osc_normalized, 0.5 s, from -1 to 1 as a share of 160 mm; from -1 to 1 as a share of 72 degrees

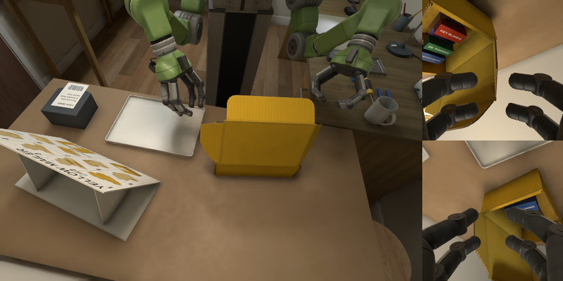R 499 -205 187, 40 36 -84, -78 61 -11, 30, tips 19 -23 146, 18 23 147, -18 23 147, -18 -23 147. L 513 167 222, 62 -39 -68, 68 70 22, 30, tips 19 23 130, 18 -23 131, -18 -23 131, -18 23 131. Base. Camera 920 -183 642, -56 6 -82, 3 100 6

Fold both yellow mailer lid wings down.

[0.135, 0.021, 0.257, -0.012, -0.166, 0.223, 0.52, 0.000, 0.000, 0.000, 0.000, 0.000, 0.000, 0.000, 0.000, 0.000, 0.000, 0.000, 0.000, -0.001, -0.004, 0.002, 0.002, -0.004, -0.001, 0.52, 0.000, 0.000, 0.000, 0.000, 0.000, 0.000, 0.000, 0.000, 0.000, 0.000, 0.000, 0.000, 0.000, 0.000, 0.000]
